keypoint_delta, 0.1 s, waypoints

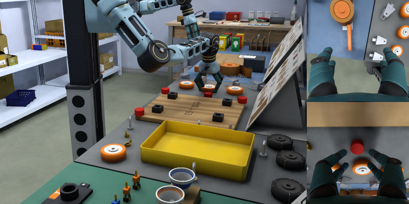R 244 431 1394, 9 97 23, -93 0 38, 49, tips 18 -33 131, 19 33 131, -19 32 131, -19 -32 131. L 222 280 1761, 29 95 -12, -24 -5 -97, 112, tips 19 66 131, 19 -66 131, -19 -66 131, -19 66 131. Base. Camera 1316, 0 34 94, 100 1 0

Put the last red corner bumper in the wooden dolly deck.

R500520501496499500505499498t500499500i500500500m500500500r500500500 L499500500501500500502500500t500500500r500500500 B501500500
